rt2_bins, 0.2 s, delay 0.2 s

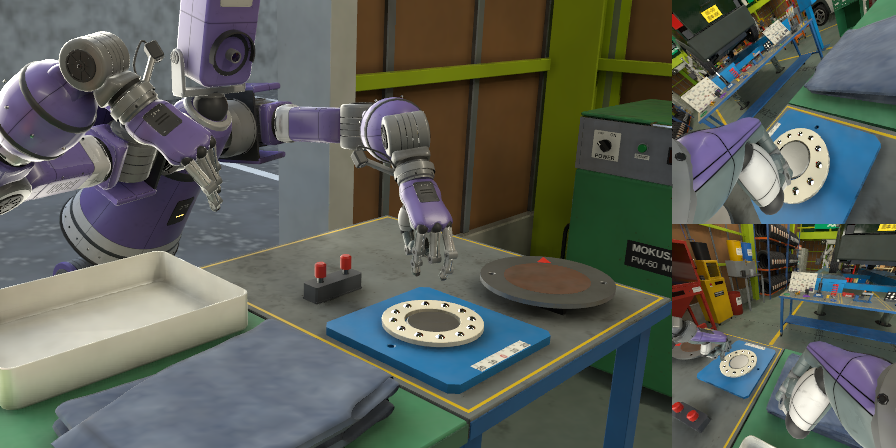R 473 -391 247, 4 50 -87, 98 -20 -7, 0, tips 21 44 81, 17 48 125, 6 44 74, -12 80 121. L 674 -142 90, -1 1 -100, -77 64 1, 0, tips 22 -44 80, 18 -46 124, 6 -44 75, -12 -80 121. Base. Camera 1135 -1159 505, -49 82 -30, 85 52 1

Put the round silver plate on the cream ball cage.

0 140 151 131 123 129 137 255 128 128 128 128 128 128 128 128 128 128 128 128 128 128 128 128 128 128 255 128 128 128 128 128 128 128 128 128 128 128 128 128 128 128
